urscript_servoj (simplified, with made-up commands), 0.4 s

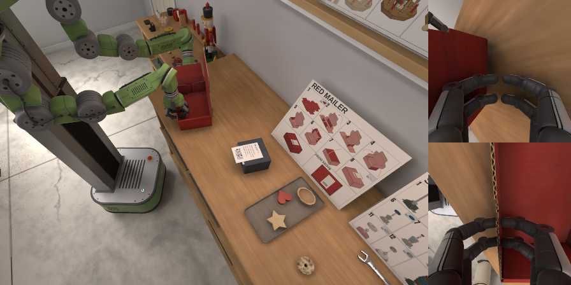R joints -28 -11 70 42 43 -122 63, 475 21 36, 3 4 -100, 99 14 3, 0, tips 18 -6 130, 18 8 130, -18 9 128, -18 -6 131. L joints 29 2 53 34 89 -129 -59, 520 247 26, 11 -70 -71, -11 70 -71, 5, tips 19 12 131, 18 -10 130, -18 -10 131, -18 10 131. Torso joints 718. Base. Camera 699 -711 870, -4 56 -82, 100 3 -4
right: servoj([-0.4936, -0.1852, 1.2223, 0.7288, 0.7569, -2.1334, 1.0938])
right: rq_move(255)
right: set_thumb([0.018, -0.006, 0.130])
right: set_index([0.018, 0.008, 0.130])
right: set_middle([-0.018, 0.009, 0.128])
right: set_ring([-0.018, -0.006, 0.131])
left: servoj([0.4991, 0.0314, 0.9210, 0.5955, 1.5565, -2.2438, -1.0269])
left: rq_move(244)
left: set_thumb([0.019, 0.012, 0.131])
left: set_index([0.018, -0.010, 0.130])
left: set_middle([-0.018, -0.010, 0.131])
left: set_ring([-0.018, 0.010, 0.131])
set_torso([0.718])
set_base([0.000, 0.000, 0.0000])

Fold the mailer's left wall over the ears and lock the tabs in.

right: servoj([-0.5210, -0.1661, 1.2004, 0.7114, 0.7139, -2.1311, 1.1134])
right: set_thumb([0.018, 0.006, 0.122])
right: set_index([0.018, -0.016, 0.113])
right: set_middle([-0.018, -0.010, 0.113])
right: set_ring([-0.018, 0.016, 0.115])
left: servoj([0.4955, 0.0307, 0.9266, 0.5976, 1.5458, -2.2465, -1.0181])
left: rq_move(238)
left: set_index([0.018, -0.013, 0.131])
